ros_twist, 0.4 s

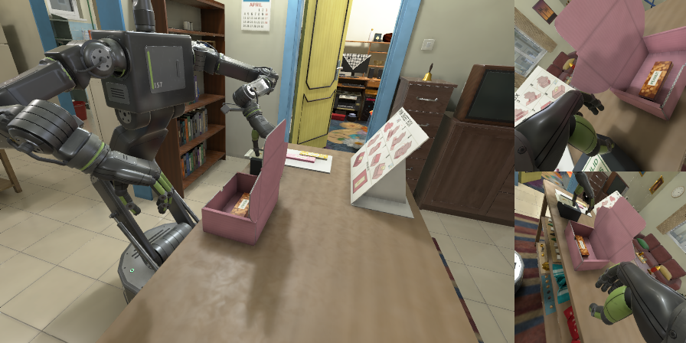R 411 -394 926, 5 8 -100, 57 82 9, 31, tips 15 23 124, 21 70 125, 4 70 125, -13 70 121, -27 72 109. L 455 66 888, 12 2 -99, -94 32 -11, 57, tips 15 -11 125, 24 -83 126, 6 -83 125, -10 -40 66, -21 -39 59. Base. Camera 806 -679 1240, -40 80 -45, 88 47 5

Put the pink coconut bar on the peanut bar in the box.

right_twist: {linear: {x: 0.000, y: 0.000, z: 0.000}, angular: {x: 0.00, y: 0.00, z: 0.00}}
right_gripper: {position: 0.031}
right_thumb: {thumb_x: 0.000, thumb_y: 0.000, thumb_z: 0.000}
right_index: {index_x: 0.000, index_y: 0.000, index_z: 0.000}
right_middle: {middle_x: 0.000, middle_y: 0.000, middle_z: 0.000}
right_ring: {ring_x: 0.000, ring_y: 0.000, ring_z: 0.000}
right_little: {little_x: 0.000, little_y: 0.000, little_z: 0.000}
left_twist: {linear: {x: -0.006, y: 0.281, z: -0.003}, angular: {x: 0.05, y: 0.03, z: -0.87}}
left_gripper: {position: 0.058}
left_thumb: {thumb_x: 0.000, thumb_y: 0.000, thumb_z: 0.000}
left_index: {index_x: 0.000, index_y: 0.000, index_z: 0.000}
left_middle: {middle_x: 0.000, middle_y: 0.000, middle_z: 0.000}
left_ring: {ring_x: 0.000, ring_y: 0.000, ring_z: 0.000}
left_little: {little_x: 0.000, little_y: 0.000, little_z: 0.000}
cmd_vel: {linear: {x: 0.000, y: 0.000}, angular: {z: 0.000}}
